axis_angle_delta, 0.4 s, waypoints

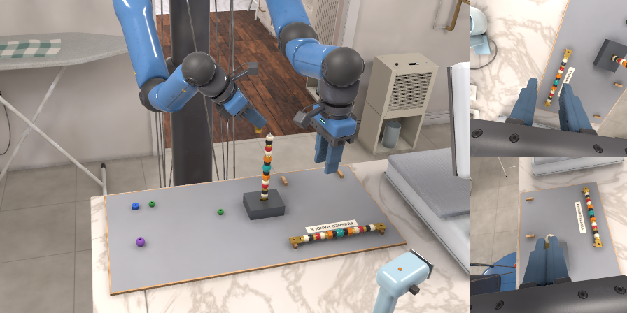R 509 63 306, -4 70 -71, 100 6 0, 5. L 735 145 323, 0 0 -100, -99 -13 0, 32. Base. Camera 1511 -282 921, -79 23 -57, 25 97 3

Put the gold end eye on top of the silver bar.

right position: -0.2 3.2 -0.3; rotation: 0.07 -0.26 -0.96 0.1; gripper: 0.0
left position: 0.0 0.1 0.0
base: 0.0 0.0 0.0
